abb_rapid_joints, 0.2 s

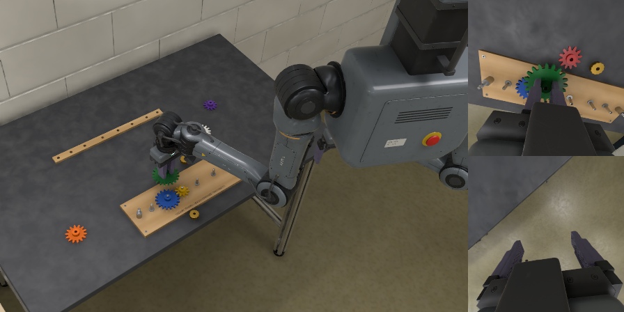R joints -11 14 -47 116 6 -99 43, 242 -38 939, 0 0 -100, 0 -100 0, 94. L joints -6 -4 46 104 6 -97 -21, 275 510 920, 0 1 -100, 52 -86 -1, 21. Torso joints 612. Base. Camera -844 716 2342, 61 -23 -76, -23 -97 11
T_ROB_R: MoveAbsJ [-10.9,13.6,-47.1,116.3,6.1,-99.1,42.5], vmax, fine, tool0;
T_ROB_R: g_MoveTo 94.0;
T_ROB_L: MoveAbsJ [-5.6,-4.2,45.6,104.1,5.9,-96.9,-20.5], vmax, fine, tool0;
T_ROB_L: g_MoveTo 20.7;
Set_torso [612.3];
Set_base [0.0,0.0,0.0];

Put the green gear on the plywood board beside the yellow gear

T_ROB_R: MoveAbsJ [-10.9,13.6,-47.1,116.3,6.1,-99.0,42.6], vmax, fine, tool0;
T_ROB_L: MoveAbsJ [-10.2,-8.2,40.6,109.5,5.9,-96.5,-18.1], vmax, fine, tool0;
T_ROB_L: g_MoveTo 0.3;
Set_base [0.0,0.1,0.0];
